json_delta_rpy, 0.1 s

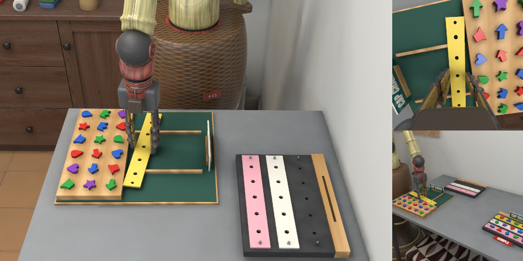R 450 -293 36, -1 1 -100, -47 -88 0, 42. Base. Camera 1393 -511 871, -72 28 -64, 35 94 1

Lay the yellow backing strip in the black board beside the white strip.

{"arm": {"grip": 0.28}}
